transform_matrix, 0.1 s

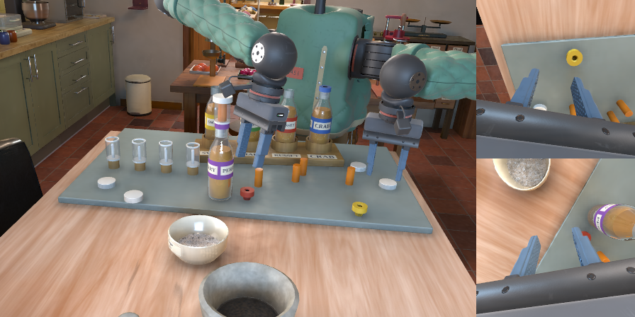R 925 77 1084, 15 -13 -98, -52 -85 3, 49. L 792 338 1050, -1 0 -100, 0 -100 0, 49. Base. Camera 1735 362 1449, -86 -33 -40, -38 93 4
right matrix: 0.840 -0.520 0.154 0.925 -0.505 -0.853 -0.128 0.077 0.198 0.030 -0.980 1.084; gripper: 0.049
left matrix: 1.000 -0.004 -0.005 0.792 -0.004 -1.000 -0.004 0.338 -0.005 0.004 -1.000 1.050; gripper: 0.049
base: 0.000 0.000 0.000

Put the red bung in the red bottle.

right matrix: 0.736 -0.653 0.178 0.891 -0.627 -0.757 -0.184 0.072 0.255 0.023 -0.967 1.058; gripper: 0.048
left matrix: 1.000 -0.003 -0.002 0.795 -0.003 -1.000 -0.003 0.343 -0.002 0.003 -1.000 1.036
